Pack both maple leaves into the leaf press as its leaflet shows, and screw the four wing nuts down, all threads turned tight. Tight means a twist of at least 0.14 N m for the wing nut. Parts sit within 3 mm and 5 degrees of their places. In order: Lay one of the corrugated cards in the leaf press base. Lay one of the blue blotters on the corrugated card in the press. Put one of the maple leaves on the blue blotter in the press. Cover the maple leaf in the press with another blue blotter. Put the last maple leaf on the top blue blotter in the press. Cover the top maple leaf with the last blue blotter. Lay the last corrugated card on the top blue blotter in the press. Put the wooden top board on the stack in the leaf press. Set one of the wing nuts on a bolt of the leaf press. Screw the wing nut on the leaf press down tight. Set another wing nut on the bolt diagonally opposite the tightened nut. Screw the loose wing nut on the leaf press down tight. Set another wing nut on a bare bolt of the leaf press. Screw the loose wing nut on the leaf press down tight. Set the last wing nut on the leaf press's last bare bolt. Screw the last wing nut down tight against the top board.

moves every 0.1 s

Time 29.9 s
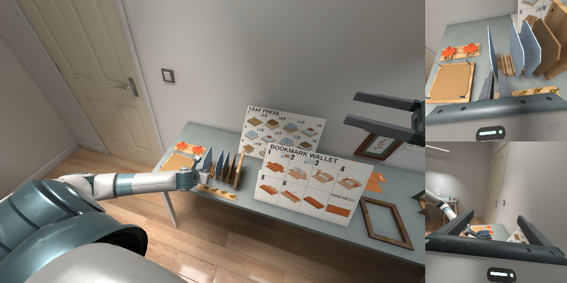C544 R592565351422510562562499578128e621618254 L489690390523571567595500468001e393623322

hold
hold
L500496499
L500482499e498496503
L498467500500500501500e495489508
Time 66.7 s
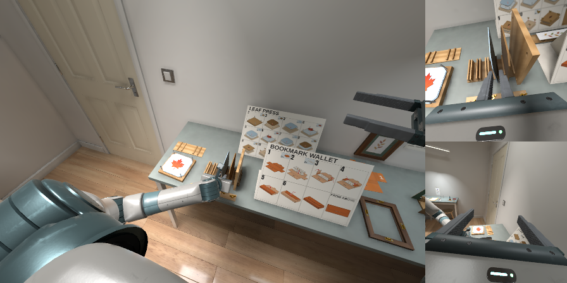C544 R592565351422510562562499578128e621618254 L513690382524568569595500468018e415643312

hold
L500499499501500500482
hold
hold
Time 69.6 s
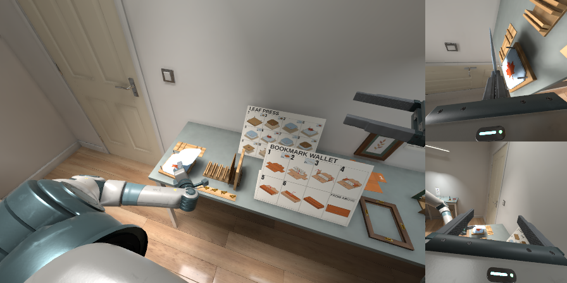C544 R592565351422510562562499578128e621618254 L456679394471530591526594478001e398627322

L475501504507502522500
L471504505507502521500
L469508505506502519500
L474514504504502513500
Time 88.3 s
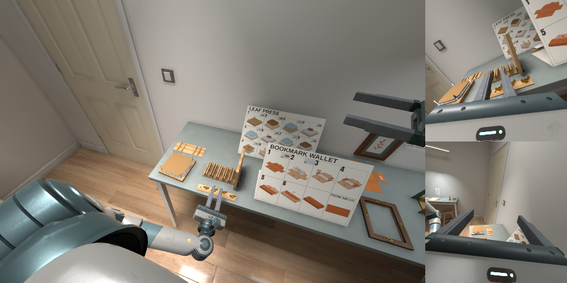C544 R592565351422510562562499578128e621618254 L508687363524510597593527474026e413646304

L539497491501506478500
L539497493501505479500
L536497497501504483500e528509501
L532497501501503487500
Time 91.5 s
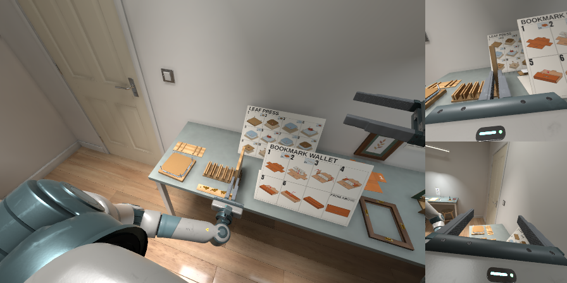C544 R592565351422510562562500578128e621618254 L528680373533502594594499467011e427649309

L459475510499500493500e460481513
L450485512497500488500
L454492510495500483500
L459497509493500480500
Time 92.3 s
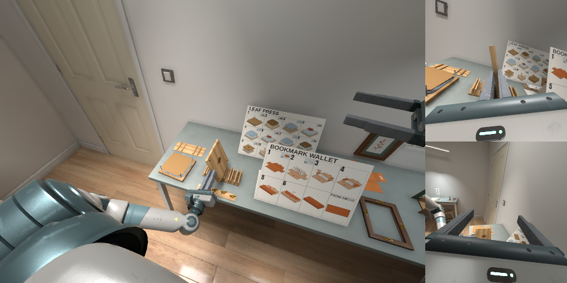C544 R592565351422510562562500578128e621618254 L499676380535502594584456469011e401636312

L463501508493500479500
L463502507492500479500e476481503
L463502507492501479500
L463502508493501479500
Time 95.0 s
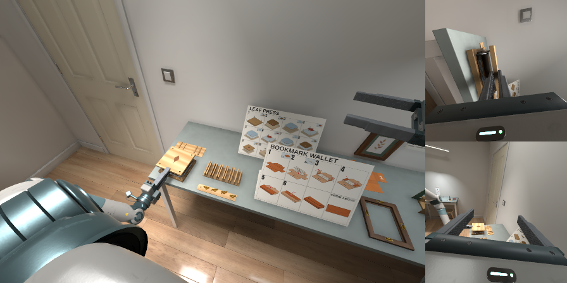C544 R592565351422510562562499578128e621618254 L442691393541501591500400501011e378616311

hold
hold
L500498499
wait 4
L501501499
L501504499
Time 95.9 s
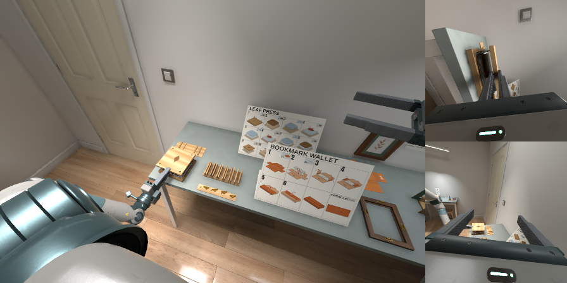C544 R592565351422510562562499578128e621618254 L442691393541501591500400501011e378616311

L501507499
L500507498
L500504498
hold
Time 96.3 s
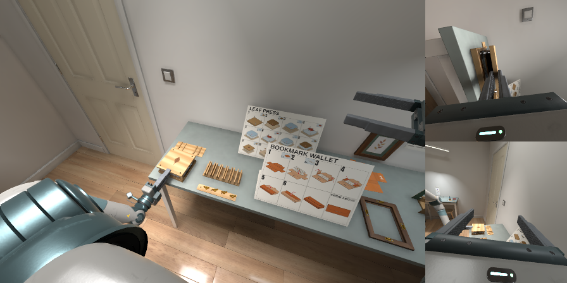C544 R592565351422510562562500578128e621618254 L442694393541500591500400500011e380619310

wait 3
L500498499
hold
hold
L500502499
L500505499
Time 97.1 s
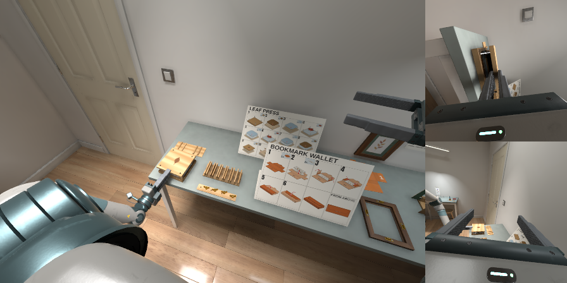C544 R592565351422510562562499578128e621618254 L442695393541500591500400501011e380619310

L500507499
L500506498
L500503498
L500501498500500500510
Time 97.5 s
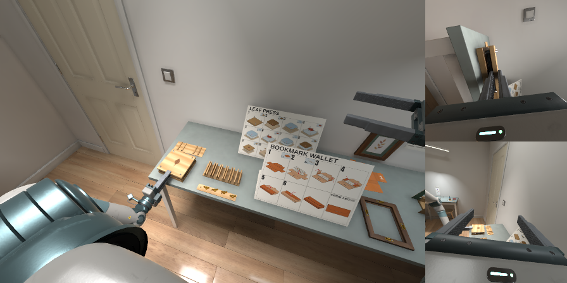C544 R592565351422510562562500578128e621618254 L442697393541501591500400501011e382621310

L501499499500500500505
hold
hold
hold
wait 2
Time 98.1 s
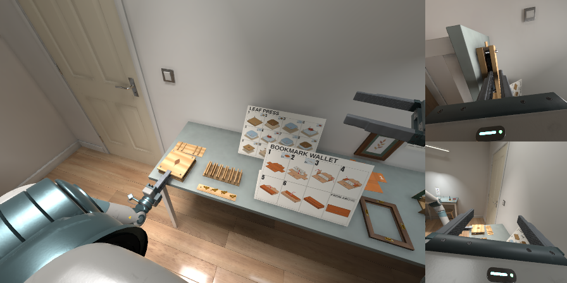C544 R592565351422510562562499578128e621618254 L442697393541501591500400501016e382621310

L494498486
L491497474
L502491466499500501500
L519484468497500501500
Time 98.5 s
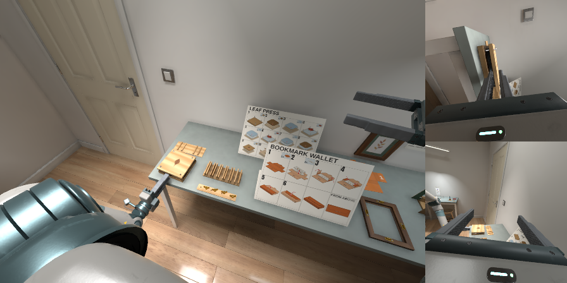C544 R592565351422510562562499578128e621618254 L442696385541502591501400502016e379620308

L529485478491499503500
L531490487485499506500
L529496493480499508500
L527498495478499508500
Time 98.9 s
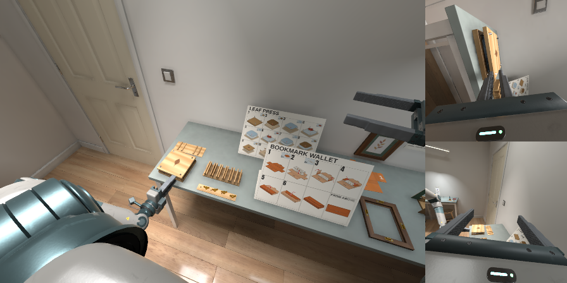C544 R592565351422510562562500578128e621618254 L452693381538522590508402521016e374613309

L525499495478499507500
L525499495478499507500e501480523
L525499495478499508500
L525500495478499508504
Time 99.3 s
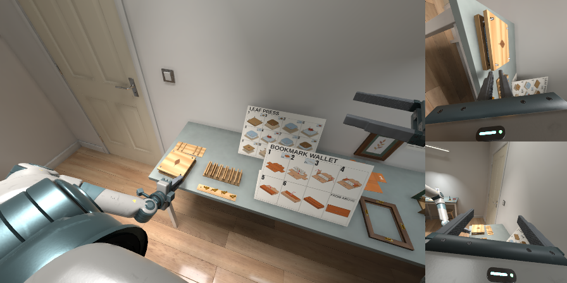C544 R592565351422510562562499578128e621618254 L461693380533549581516413546018e374606317

L524501495478499508500
L524501494477498508500
L523500494477498508500
L523500494477498508500
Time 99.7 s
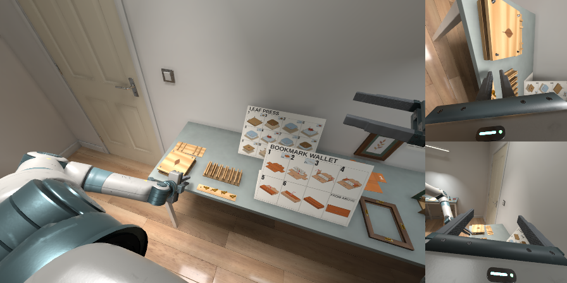C544 R592565351422510562562499578128e621618254 L468694379526569568521428566020e378603325

L524500494477499508500
L524500493477499508500
L524500493477498508500
L524500493477498508500
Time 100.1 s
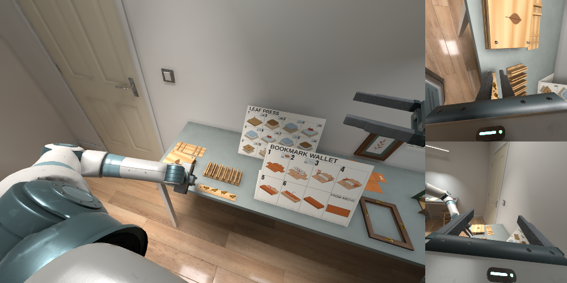C544 R592565351422510562562499578128e621618254 L476694377517587546526451583020e387603334

L524500493477498508500
L524500493477498508500
L524501493477498508500
L524502493478498508500
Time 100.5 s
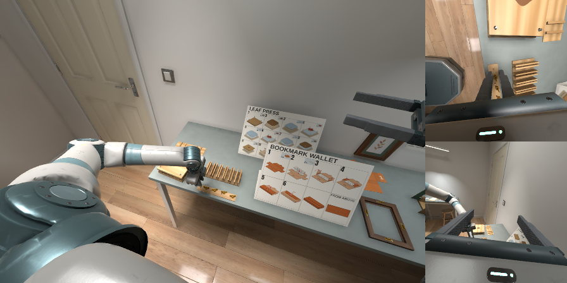C544 R592565351422510562562499578128e621618254 L486695375506598517527482594020e400606343

L522504494481499507500
L519506495485499505500
L512505497491499503500
hold
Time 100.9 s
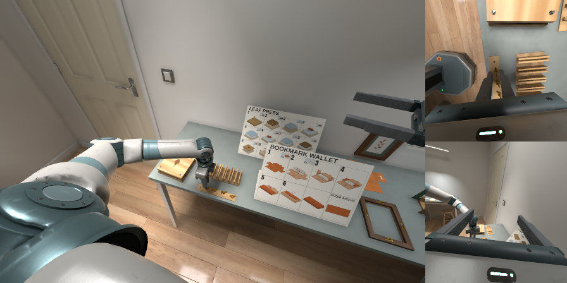C544 R592565351422510562562500578128e621618253 L491697374500600500527500596020e412609347

hold
hold
hold
hold
hold
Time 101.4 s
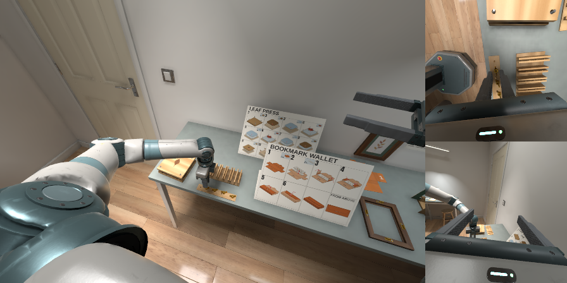C544 R592565351422510562562500578128e621618253 L492697374500600500527500596020e413610348

L500500499
hold
hold
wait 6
L500507499
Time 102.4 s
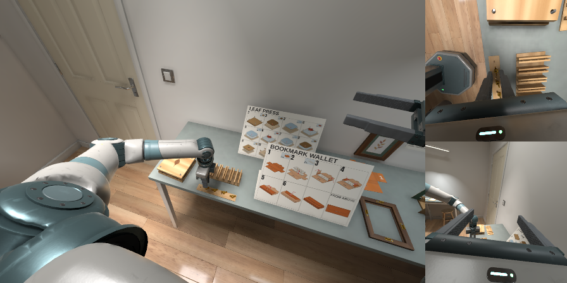C544 R592565351422510562562499578128e621618254 L492698374500600500526500596020e413610348

L499514499
L499518498
L499515498
L500509499
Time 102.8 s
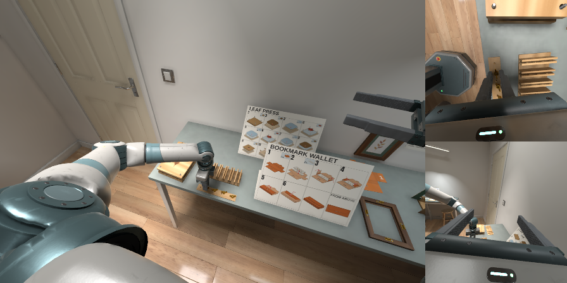C544 R592565351422510562562500578128e621618254 L491703374500600500527500596020e414612347

L500504499
hold
hold
hold
L500499499500500500480
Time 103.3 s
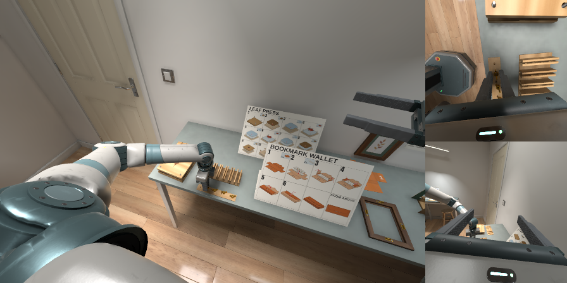C544 R592565351422510562562499578128e621618254 L491704374500600500526500596020e414613346

hold
hold
hold
L500497499
L500491499
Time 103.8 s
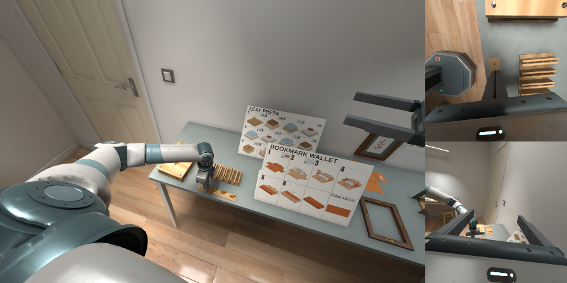C544 R592565351422510562562499578128e621618254 L491704374500600500526500596002e414613346

L500484499
L496480501500494500500
L490479503500488500500
L484481506500483500500
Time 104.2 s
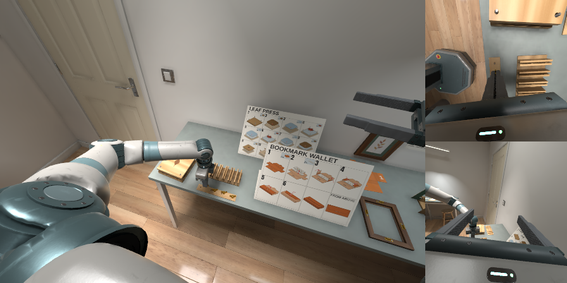C544 R592565351422510562562499578128e621618254 L490698374500600500520500598002e412610347

L481484507500480500500
L479486508500478500500
L478488507500478500500e485489499
L477489508500478501500
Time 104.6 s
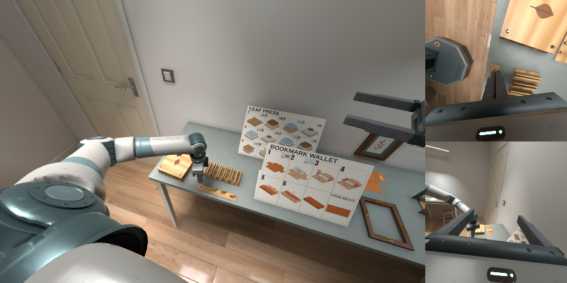C544 R592565351422510562562499578128e621618254 L484694377500600500498500600002e406607346

L477490508500478501500
L477491508500478500500
L477492508500478500500
L477492509500478500500
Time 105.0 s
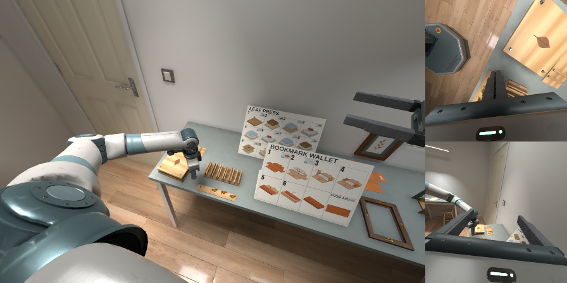C544 R592565351422510562562500578128e621618254 L475690381500600500468500595002e400603345

L477492509500478500500
L477493509500478500500
L477493509501478500500
L476494509500479500500
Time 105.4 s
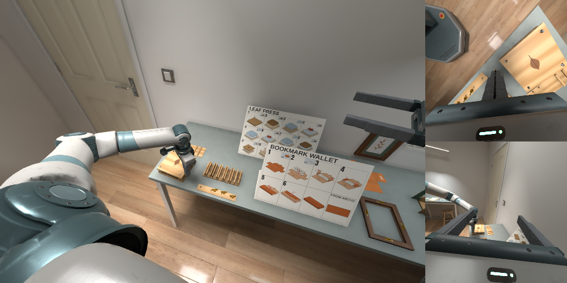C544 R592565351422510562562499578128e621618254 L468688384500600500446500584002e395600343

L476495508500480500500
L478500508500484500500
L481504506501490501500
L488504504501495501500
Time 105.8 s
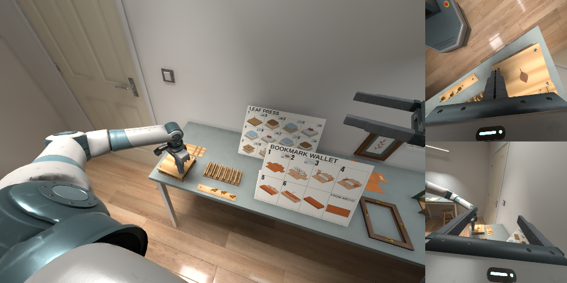C544 R592565351422510562562499578128e621618254 L459688388500600500428500569002e391598341

hold
hold
L501499498500500500500
L501499498
hold
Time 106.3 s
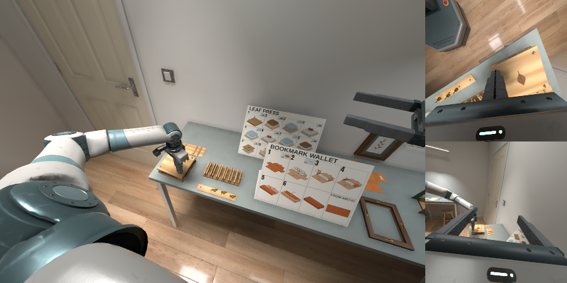C544 R592565351422510562562499578128e621618254 L457689388500600500426500568002e390598341

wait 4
L500500499
L500502499
L500503499
L500503499
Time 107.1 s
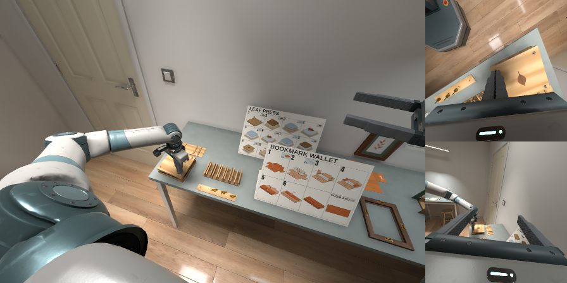C544 R592565351422510562562499578128e621618254 L457690388500600500427500568002e390598341

L500503499
L500504498
L500504498
L500504498
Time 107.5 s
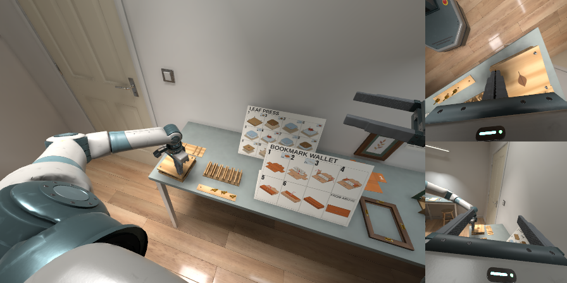C544 R592565351422510562562499578128e621618254 L457691388500600500426500568002e391599341

hold
hold
hold
L500499499
L500495499
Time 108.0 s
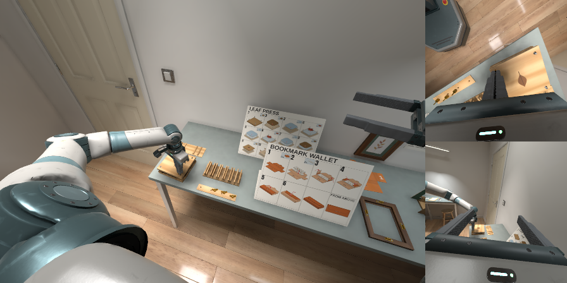C544 R592565351422510562562500578128e621618254 L457691388500600500426500568002e391599341

hold
L500495498
hold
hold
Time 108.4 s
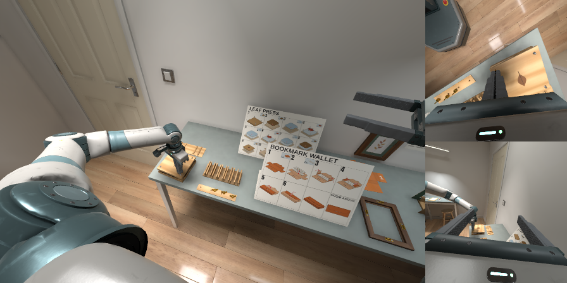C544 R592565351422510562562499578128e621618254 L457690388500600500426500568002e390598341

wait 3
L501498499
hold
hold
L500499498
L500500498
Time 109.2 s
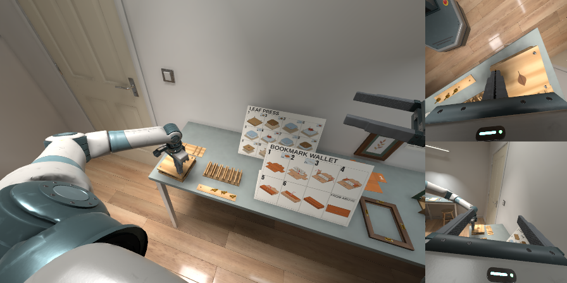C544 R592565351422510562562499578128e621618254 L457690388500600500426500568002e390598341

L499502498
L500503498
L500504498
L500504499
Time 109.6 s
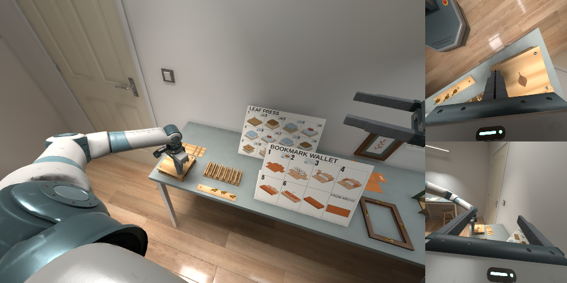C544 R592565351422510562562499578128e621618254 L457692388500600500426500568002e391599341

hold
hold
L500499499
L500499499500500500500
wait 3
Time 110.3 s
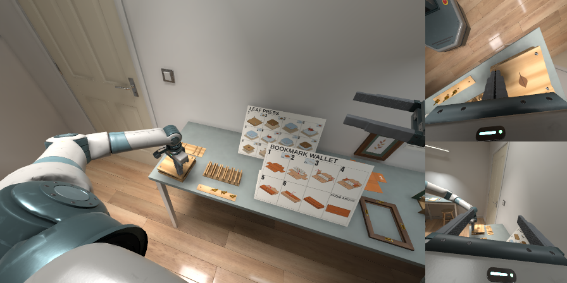C544 R592565351422510562562499578128e621618254 L457692388500600500426500568002e391599340

L500498499500500500538
hold
hold
hold
